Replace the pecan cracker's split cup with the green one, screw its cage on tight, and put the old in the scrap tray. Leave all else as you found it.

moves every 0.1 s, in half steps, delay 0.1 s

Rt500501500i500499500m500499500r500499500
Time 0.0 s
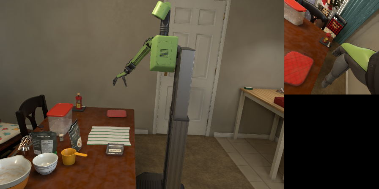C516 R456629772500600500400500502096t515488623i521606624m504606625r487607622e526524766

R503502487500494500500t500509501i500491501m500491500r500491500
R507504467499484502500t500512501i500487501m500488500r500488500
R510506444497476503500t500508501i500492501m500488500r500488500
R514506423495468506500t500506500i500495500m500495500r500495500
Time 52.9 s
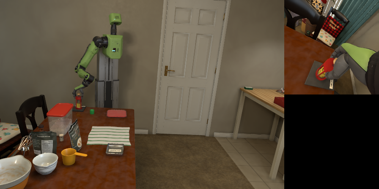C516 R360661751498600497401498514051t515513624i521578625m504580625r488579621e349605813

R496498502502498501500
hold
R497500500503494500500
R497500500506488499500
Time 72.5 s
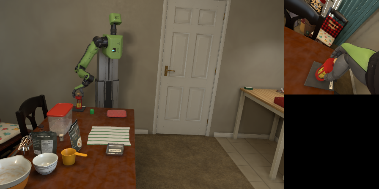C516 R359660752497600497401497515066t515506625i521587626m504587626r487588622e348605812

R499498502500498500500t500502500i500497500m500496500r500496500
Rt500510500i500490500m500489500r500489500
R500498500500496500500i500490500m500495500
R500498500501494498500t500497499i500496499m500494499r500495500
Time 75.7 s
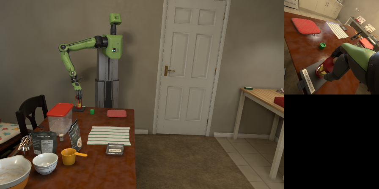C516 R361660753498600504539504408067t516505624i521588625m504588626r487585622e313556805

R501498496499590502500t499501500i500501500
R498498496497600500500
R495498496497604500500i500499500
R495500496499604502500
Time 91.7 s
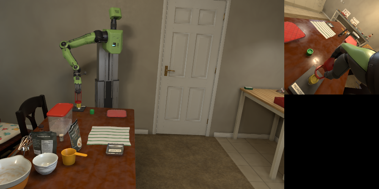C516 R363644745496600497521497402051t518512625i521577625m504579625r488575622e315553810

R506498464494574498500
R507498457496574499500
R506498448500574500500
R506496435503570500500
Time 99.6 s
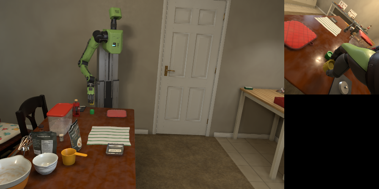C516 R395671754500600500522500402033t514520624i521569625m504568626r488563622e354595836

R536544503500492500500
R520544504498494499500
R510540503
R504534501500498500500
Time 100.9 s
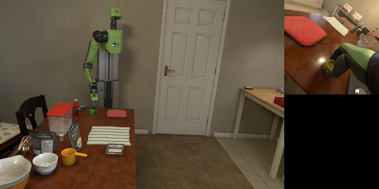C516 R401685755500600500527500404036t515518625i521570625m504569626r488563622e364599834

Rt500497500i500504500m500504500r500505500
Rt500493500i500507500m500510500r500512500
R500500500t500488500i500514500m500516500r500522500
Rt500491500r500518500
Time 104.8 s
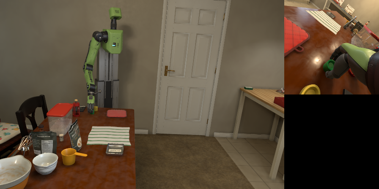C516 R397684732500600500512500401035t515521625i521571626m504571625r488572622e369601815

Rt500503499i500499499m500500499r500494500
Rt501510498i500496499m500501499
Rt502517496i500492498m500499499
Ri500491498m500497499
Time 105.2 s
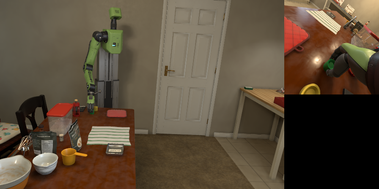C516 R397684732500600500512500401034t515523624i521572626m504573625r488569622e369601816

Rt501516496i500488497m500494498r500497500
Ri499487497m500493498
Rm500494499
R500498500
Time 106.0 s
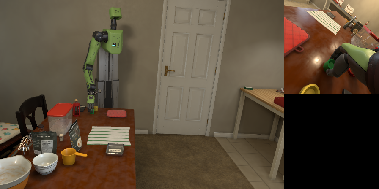C516 R397682732500600500511500401033t515523624i521571625m504571625r488566622e368601816

R496452502500506500500
R481442510500508500500
R460440524500510500500
R437454539500512500500
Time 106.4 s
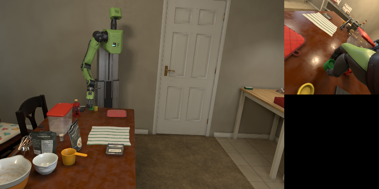C516 R391670736500600500504500400033t515523624i521571625m504571625r488566622e358597821

R420476548500512500500
R414492549500508500500
R418498547
R427498541500498500500
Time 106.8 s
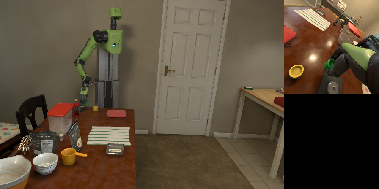C516 R372668746500600500500500400033t515523624i521571625m504571625r488566622e340587827

R436500538500494500500
R448506529500492500500
R458518523502494501500
R472524516502496501500
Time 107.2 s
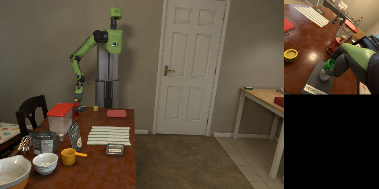C516 R362670752500600500505500400033t515523624i521571625m504571625r488566622e331579829

R488524508
R497520503
hold
R501502498
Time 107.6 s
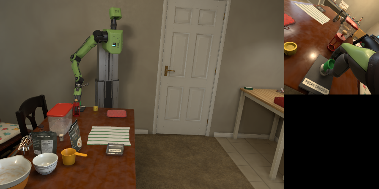C516 R361673753500600500505500400033t515523624i521571625m504571625r488566622e333580829

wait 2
R500500500
hold
R500500503
R501502506500498500500
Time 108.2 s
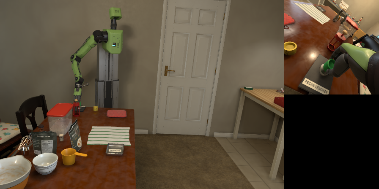C516 R361674753500600500505500400033t515523624i521571625m504571625r488566622e333580830

R501504506500496500500
R500504503
R502504501
R501506498
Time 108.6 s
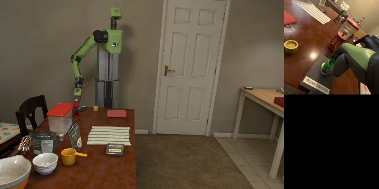C516 R361675754500600500507500400033t515523624i521571625m504571625r488566622e333581830

R500508500
R500508500
R500508500
R500508500500502500500
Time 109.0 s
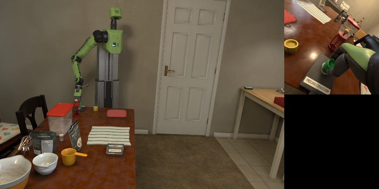C516 R361676753500600500507500400033t515523624i521571625m504571625r488566622e335582830

R500508500
R502508501
R502506501
hold
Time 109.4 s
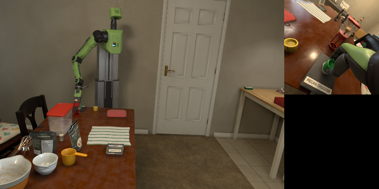C516 R361678753500600500506500400033t515523624i521571625m504571625r488566622e336583830

hold
Rt500508498i500494499m501497499
Rt500499500i500499500m500499500
Rt500499500i500502500m500502500r500502500
Rt500498500i500503500m500503500r500503500
Rt500497500i500504500m500504500r500505500
Rt500492500i500507500m500508500r500512500
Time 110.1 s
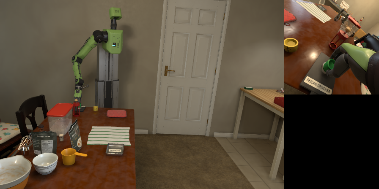C516 R361678754500600500506500400039t515520624i521575625m504574625r488569622e336583830

Rt500484500i500515500m500515500r500520500
Rt500483500i500516500m500516500r500517500
Rr500514499
hold
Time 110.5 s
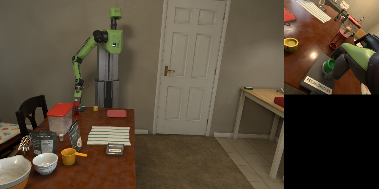C516 R361678754500600500506500400075t514502624i521592626m504592625r488591622e336583830

hold
hold
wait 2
R500492500
R500480500
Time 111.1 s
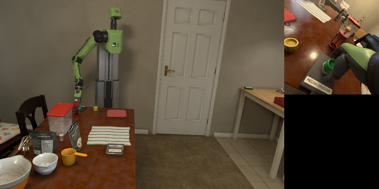C516 R361678754500600500506500400077t514501624i521593625m504593625r488593621e336583830

R500464500
R500446500500500500500
R500428497503506500500
R501412493504516501500
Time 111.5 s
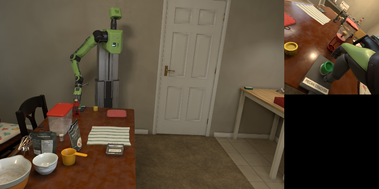C516 R361668753500600501506501400077t514501624i521593625m504593625r488593621e327575828

R504412480503530500500
R506424464499544502500
R508442452496552502500
R508462442493554502500
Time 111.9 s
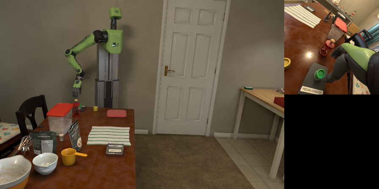C516 R361650747500600501479501402077t514501624i521593625m504593625r488593621e323569820

R510480431496554502500
R511490414497552500500
R512496406500538500500
R512500409500514503500
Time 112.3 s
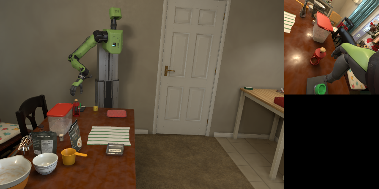C516 R364647731499600498443498418077t514501624i521593625m504593625r488593621e339584810

R509500422499494504500
R507498441497484503500
R505496463497484503500
R501496483497490503500
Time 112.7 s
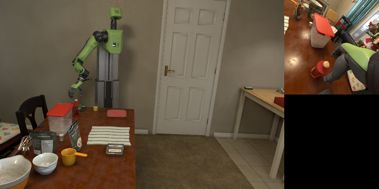C516 R366647715497600498447497415077t514501624i521593625m504593625r488593621e346588802

R499498494
hold
hold
hold
R500504500501508498500t501502500r500498500
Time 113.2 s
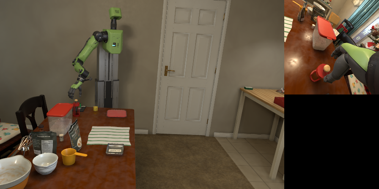C516 R366647714496600498449496414077t514501624i521593625m504593625r488593621e346587802

R500512497504516495500t501506500i500498500m500498500
R501528496502510494500t500502500
R501544496503496497500
R501554498501484498500t500498500
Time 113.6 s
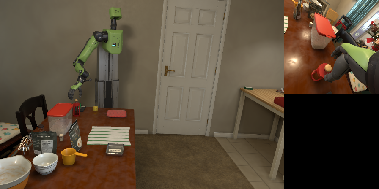C516 R366651713499600500443499418072t515504624i521591625m504591625r488591621e350589801

R500554500500478500500
R500546503500482500500
R500534503500486500500
R500518500
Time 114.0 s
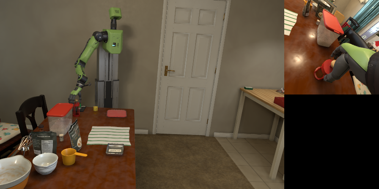C516 R366663713500600501456500410073t515503624i521591625m504591625r488591621e353591802

R500508500
hold
hold
hold
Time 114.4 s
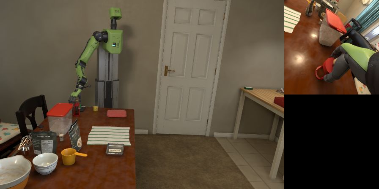C516 R366664713500600501457500410072t515503624i521590625m504590625r488591621e353592802

Rt500509500i500492500m500492500r500491500
R499498502t500513500i500488500m500488500r500488500
R500498503t500513500i500489500m500488500r500488500
R500498503500498500500t500501500i500502500m500502500r500498500
Rt500506500i500501500m500502500
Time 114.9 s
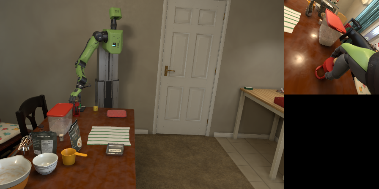C516 R366664714500600500457500410056t515511624i521582626m504583625r488580621e353591802

Rt500515498i500495499m500499499
Rt501519497i500491499m500496499
Rt501516498m500495499
R501498498t501520497i499486499m501489499r500494500
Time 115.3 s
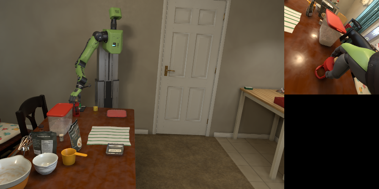C516 R366664714500600500457500410052t515516624i521582625m504584625r488581621e352591802

R501496498498502499500
R500490500498504499500
R500478500500508500500t501521496
R500458500500518500500
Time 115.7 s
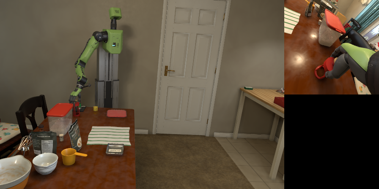C516 R366662714500600500454500411051t515515624i521580626m504582626r488576621e352591802

R499440502500526500500
R497426516500532500500
R497426536499534502500
R491450568497516503500
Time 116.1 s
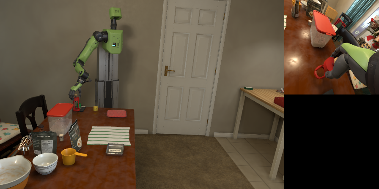C516 R366647717500600499435499424051t515515624i521580626m504582626r488576621e347588802

R487480595497490503500
R486496597497462503500
R490500579496438502500
R495504563499426502500
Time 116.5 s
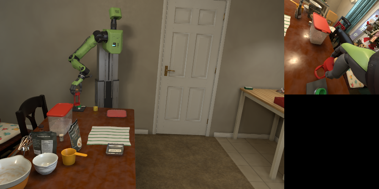C516 R362644736498600496456496410051t515515624i521580626m504582626r488576621e328575815

R499506548502424501500
R501506540504426501500
R501504537506426502500
R498502534506426502500
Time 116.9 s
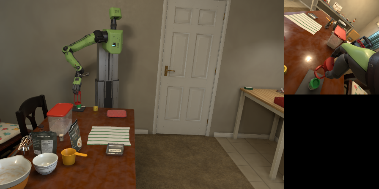C516 R362645746499600498519498402051t515515624i521580626m504582626r488576621e316555812

R498500532506428502500
R498500527503434503500
R498500524502444501500
R498500519500456500500
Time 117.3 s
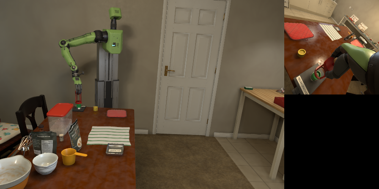C516 R362646751498600499558501419051t515515624i521580626m504582626r488576621e313543804

R496498515500468500500
R498498509500482500500
R500498503500492500500
hold
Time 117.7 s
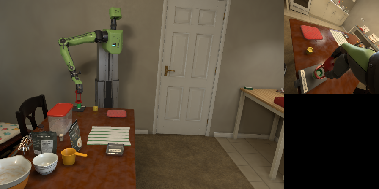C516 R361646753498600499571500429051t515515624i521580626m504582626r488576621e313540801

hold
R502500501
R502510501e500512500
R502526501e500528500
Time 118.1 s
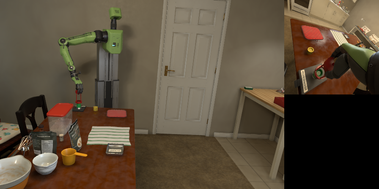C516 R361647754498600499571500429051t515515624i521580626m504582626r488576621e313540801

R501542498e501544506
R501548498e500550510
R501548498t502522496m500491498e501548506
R501538498e501538493
